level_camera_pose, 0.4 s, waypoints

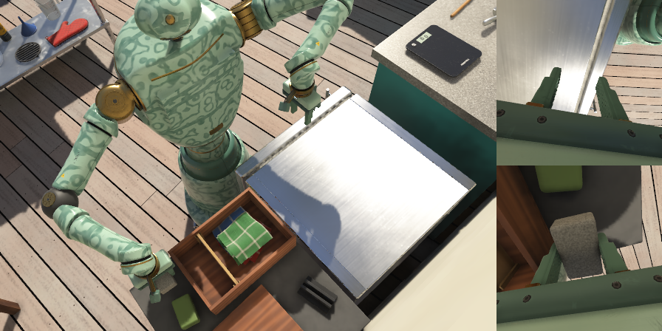R -366 1108 251, 1 100 0, -82 1 -58, 49. L 61 965 697, 0 100 0, -64 0 77, 50. Base. Camera 1177, -9 87 48, 99 10 0
R408777313501600500418501442049 L515741424500600500436500577050 B500500500

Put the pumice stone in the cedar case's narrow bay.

R410763314501600500433501426046
